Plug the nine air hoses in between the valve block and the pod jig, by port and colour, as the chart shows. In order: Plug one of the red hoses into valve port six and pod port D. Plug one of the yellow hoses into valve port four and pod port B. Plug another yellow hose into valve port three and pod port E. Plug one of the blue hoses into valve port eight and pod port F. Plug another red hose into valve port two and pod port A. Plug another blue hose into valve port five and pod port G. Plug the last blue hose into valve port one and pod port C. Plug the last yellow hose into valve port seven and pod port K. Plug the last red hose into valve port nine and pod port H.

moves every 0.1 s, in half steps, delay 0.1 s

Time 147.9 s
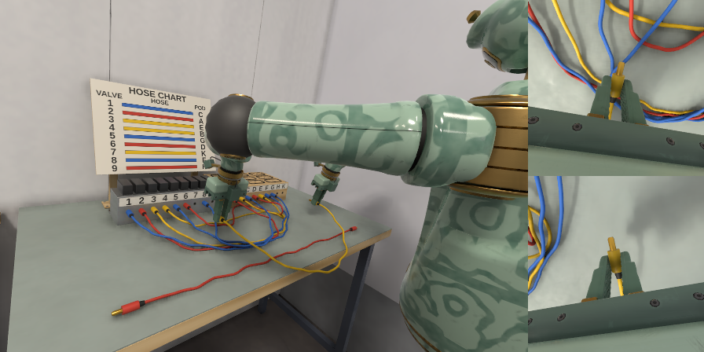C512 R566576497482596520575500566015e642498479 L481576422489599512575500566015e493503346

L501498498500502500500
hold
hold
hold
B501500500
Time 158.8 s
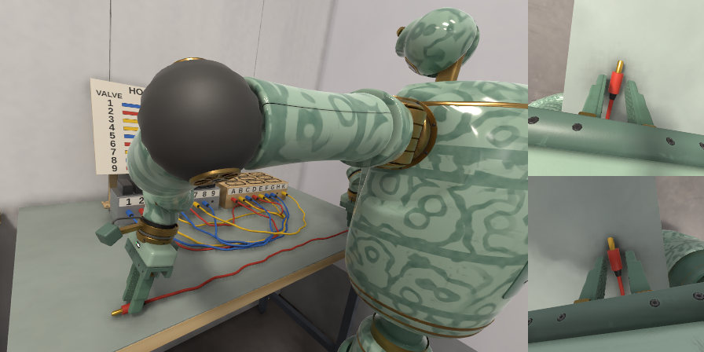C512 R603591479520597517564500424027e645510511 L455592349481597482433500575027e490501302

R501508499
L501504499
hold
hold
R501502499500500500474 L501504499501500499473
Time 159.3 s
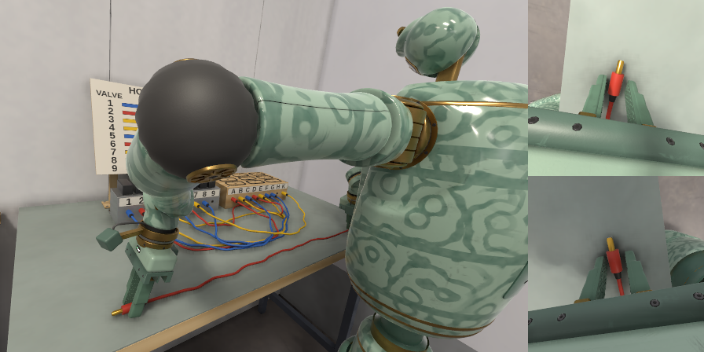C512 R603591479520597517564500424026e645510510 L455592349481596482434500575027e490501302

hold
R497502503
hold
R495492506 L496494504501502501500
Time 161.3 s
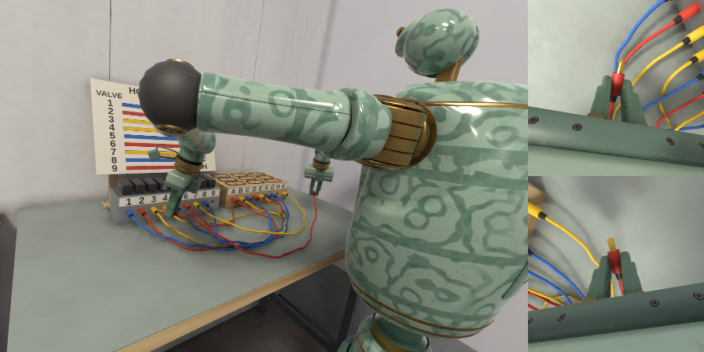C512 R564571512501597526600499498015e629492511 L450571414474597503513500599015e471496343

R459496522501464501500 L530496586500536500500
R460498521500464500500 L532498585501536501500
R461500519500464500500 L535502584501538501500
R463502518500464500500 L537504584500538500500
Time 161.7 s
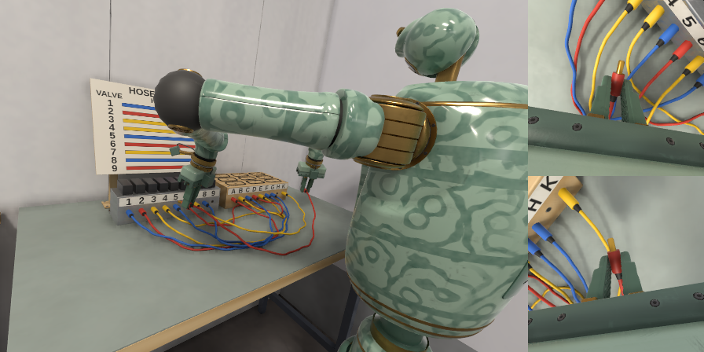C512 R555571517494597525597499524015e625492510 L457571432476597510539500592015e471497357

R464504516500464500500 L540504584500536500500
R465508515500464500500 L543506584501536501500
R465510515501464501500 L543510584501536501500e515510570
R463514515501464501500 L543518587501536499500e520514574
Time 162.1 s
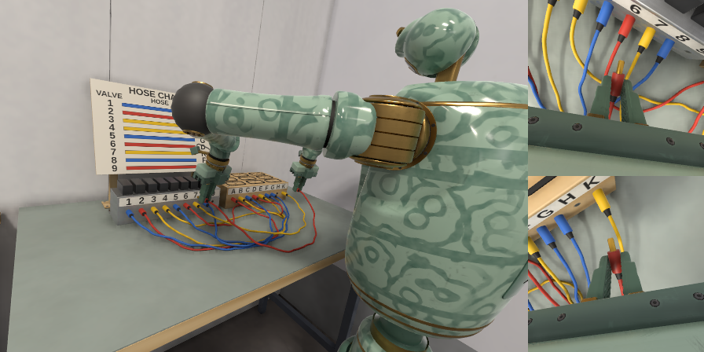C512 R547572521488597522587500549015e621494509 L466573450480597516563500578015e473500372

R458524517500464500500 L543526590501532499500
R460534518500472500500 L534534579501524501500
R466542520500486500500 L518540561
R475540516 L504538538
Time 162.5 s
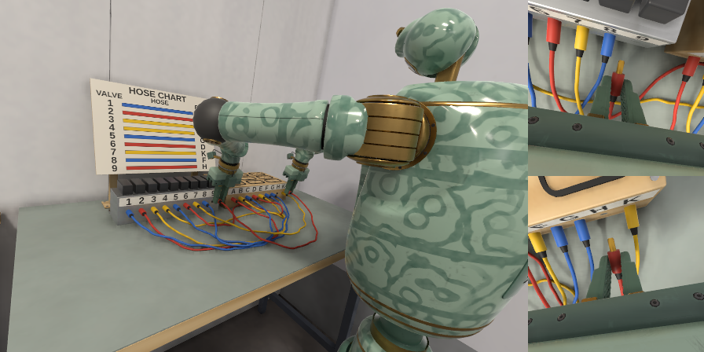C512 R538579525484597519576500565015e614500508 L472580467483597519575500566015e479506387

R485532511501498501500 L495530520
R492518506 L493518507
hold
hold
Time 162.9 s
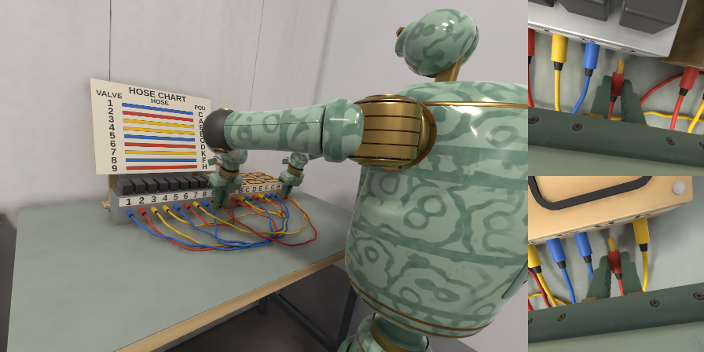C512 R536584527483597520575500566015e611503506 L472585470483597520575500566015e481509390

hold
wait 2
R500498500 L499498501
hold
hold
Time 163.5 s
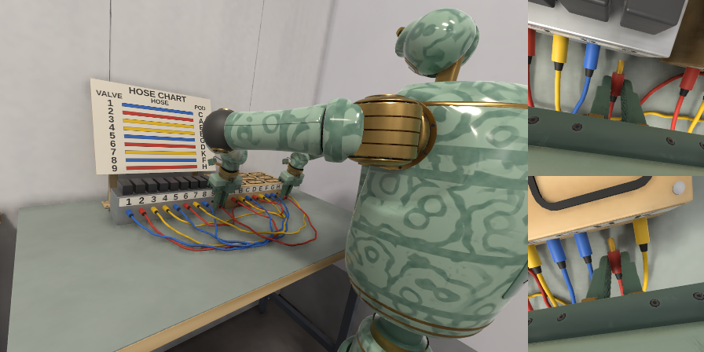C512 R536584527483597520575500566015e611503506 L472585470483597520575500566015e481509391

hold
R500498500
R497498503 L499500501
R498498506 L497500503
R498500506 L497498503
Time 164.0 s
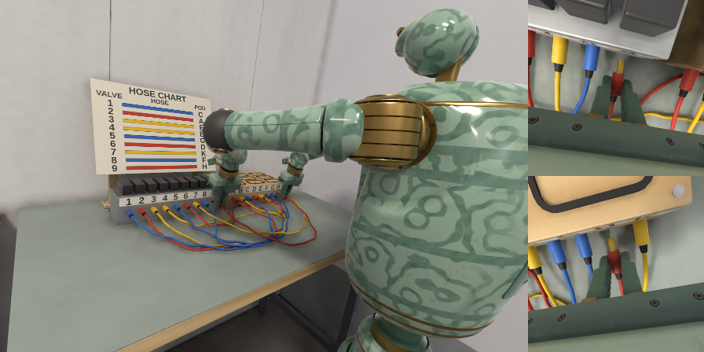C512 R536584527483597519575500566015e611503506 L471585471483597520575500566015e482509391

R496498507 L496498504
R495498506 L496498504
R493498507500502500500 L498498506
R493500507 L495498506
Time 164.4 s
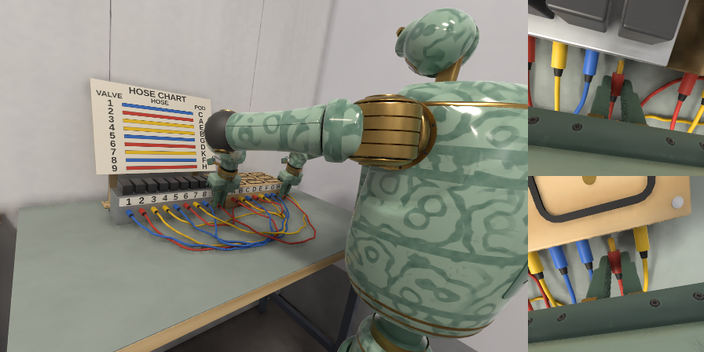C512 R534584529483597519575500566015e609504505 L470585472483597520575500566015e482509392

R493498507 L493498507
R493498507 L492500509
R493498507 L492498509
R492498509 L492498509
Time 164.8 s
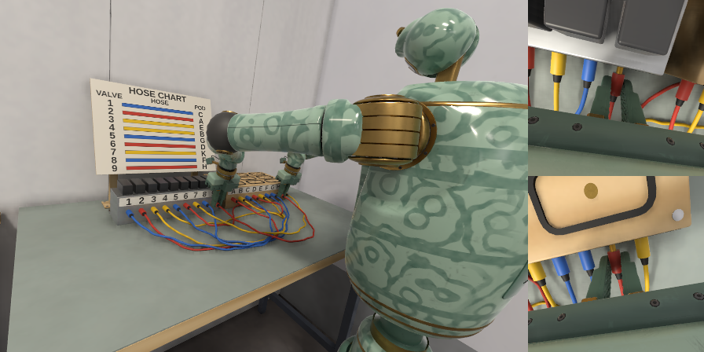C512 R533584530484597519576500565015e607505504 L469585473483597519575500566015e483510394

R489498512 L491498510
R489498512 L491498510
R489498512 L489498512
R487498515 L487498515
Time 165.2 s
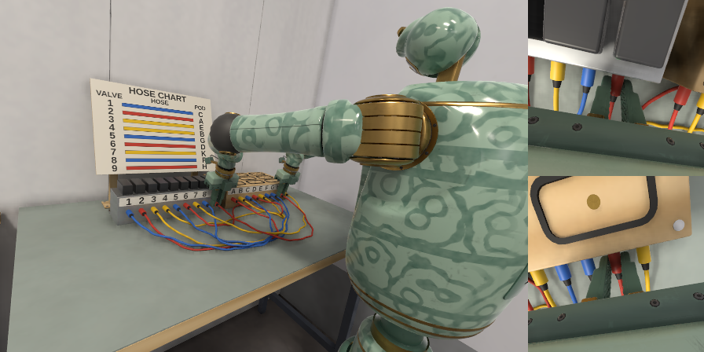C512 R532584531484597519576500565015e605505503 L468585474483597519575500566015e485511396

R485498516 L485500516
hold
R499502501500500500500 L497502503500500500500
R499500501501500501500 L497500503501500501500
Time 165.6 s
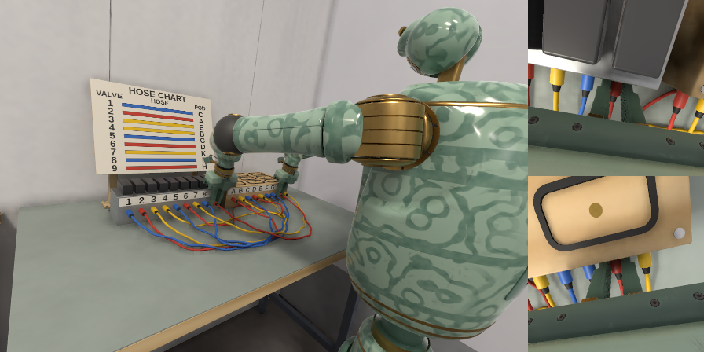C512 R531584532484597518576500565015e604506503 L467585475484597518575500566015e485511397

hold
R497500503
hold
hold
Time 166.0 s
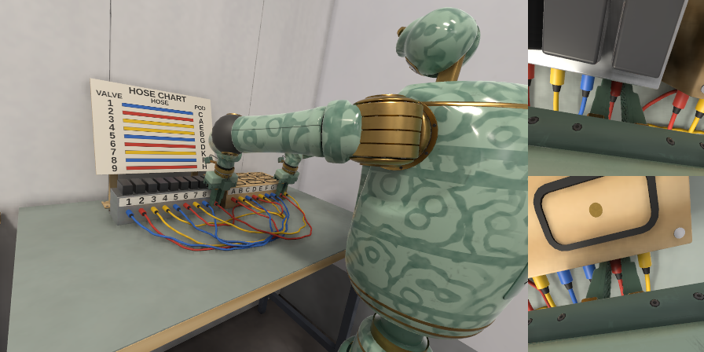C512 R531584532484597519576500565015e605505503 L467585475483597518575500566015e485511396

R496500504501500501500
R495498506 L497500503504500501500
R491498510
R488500513 L499498504501500501500
R485500516 L499498504
hold
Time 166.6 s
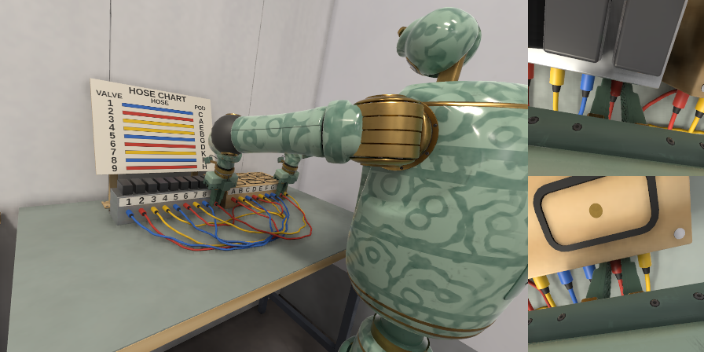C512 R531584532485597518576500565015e603506502 L467585475483597519575500566015e485511396

hold
R499502501500500500500 L497502503500500500500
hold
hold
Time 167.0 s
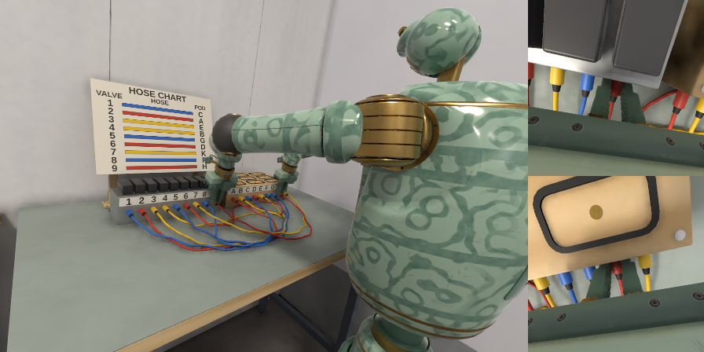C512 R531584532486597517576499565015e603506503 L467585475483597519575500566015e485511396

R496502502
hold
hold
R499502499 L499502499
R500502494 L501502496
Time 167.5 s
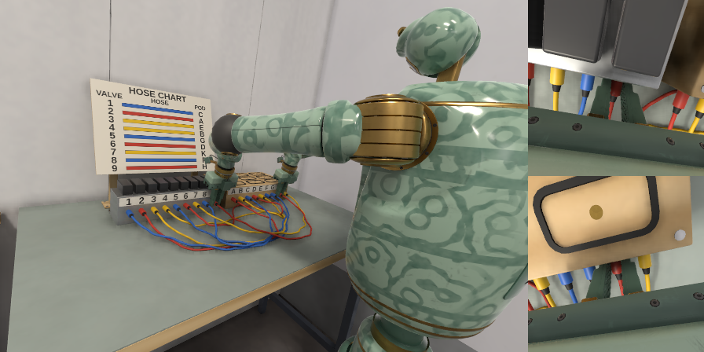C512 R531584532486597518576499565015e603506503 L467585475483597519575500566015e485511396

hold
hold
R501498499500500500500
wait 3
R500498497500500500515 L501502496499500499514
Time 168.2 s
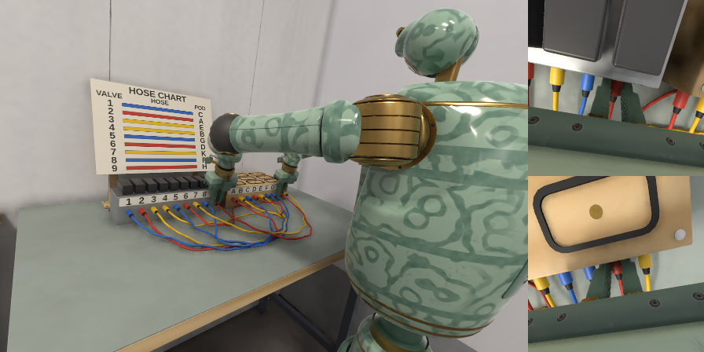C512 R531584532485597518576499565015e604505503 L467585475483596520575500566015e484511395

R500498497500500500512 L501502496499500499512
hold
hold
hold
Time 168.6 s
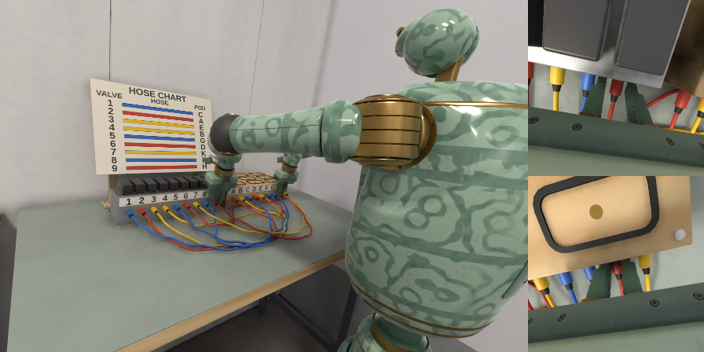C512 R531584532485597518576499565027e604505503 L467585475483597519575500566027e484511395

hold
L501498499
R504486498 L504484498
R505468494 L507464495
R511440488 L511438488
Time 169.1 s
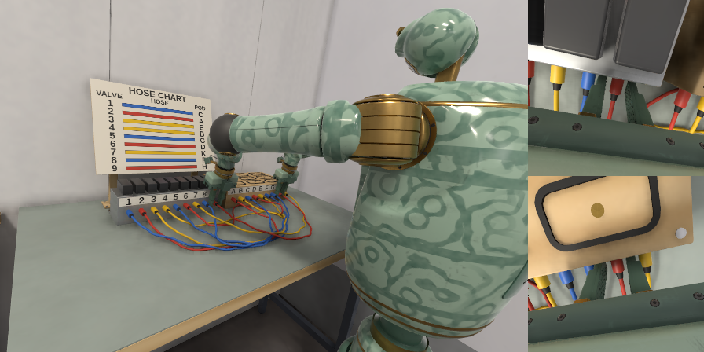C512 R531582532485597518576499565027e605503504 L468583475483597519575500566027e483509394

R516418482500500500540 L516418479500500500540
R524408473500500500540 L527412470500500500540
R532412464499500499539 L536416460500500500540
R541422454 L544424451499500499514
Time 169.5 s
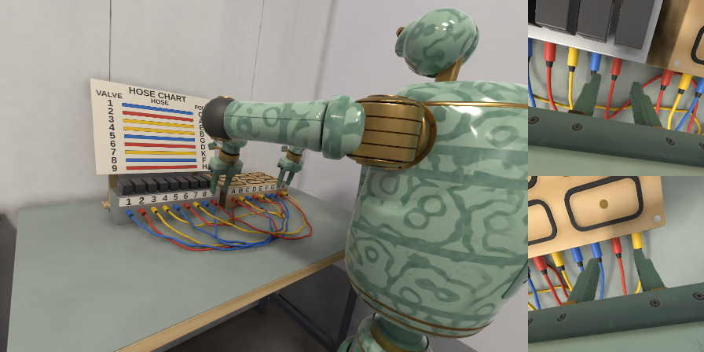C512 R535565527485597518576499565067e613491507 L472567470483596520575500566066e478499386

R546434445 L549434445
R541452454 L541454451e488458465
R527472470 L528476466
R513490485 L515490484
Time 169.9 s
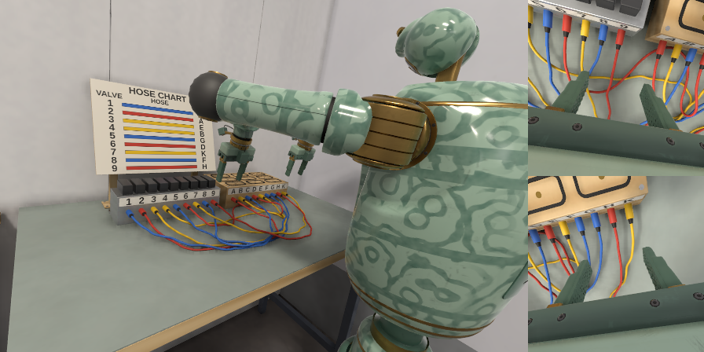C512 R544553518485597518576499565070e622483508 L481555460483596520575500566070e475490378

hold
R501498499499500501500
hold
R501498499500500500500
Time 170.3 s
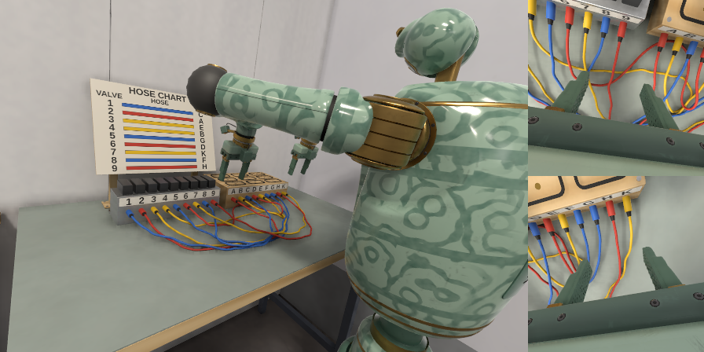C512 R545552517485597517576500565070e623482509 L482554459483597519575500566070e475490378

hold
R500500500
hold
R500500500
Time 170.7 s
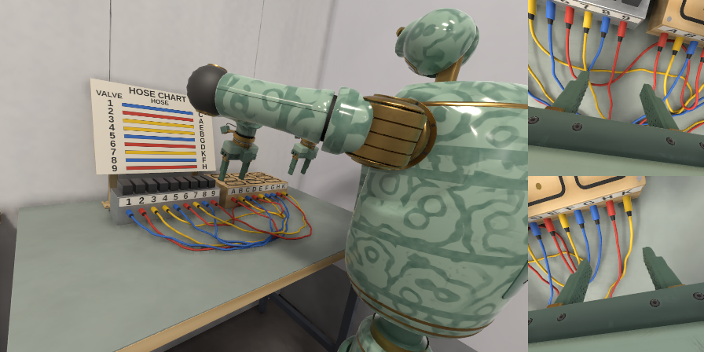C512 R545552517485597517576500565070e623482509 L482554459483597519575500566070e475490378

R500500500
hold
hold
hold
